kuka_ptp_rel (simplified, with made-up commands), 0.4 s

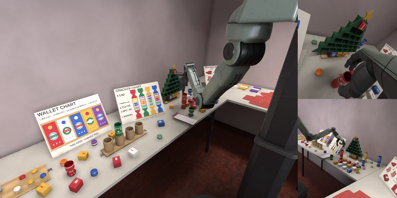R joints 37 31 89 -5 -84 8, 622 -407 211, 0 1 -100, 70 -72 -1, 62, tips 20 15 149, 31 96 150, 8 97 150, -13 48 79. Torso joints 699. Base. Camera -130 704 727, 67 -62 -42, -69 -73 -2

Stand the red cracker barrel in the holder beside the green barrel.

PTP_REL {A1 2.41, A2 2.47, A3 -7.01, A4 -0.93, A5 4.56, A6 1.62}
GRIP(62.0)
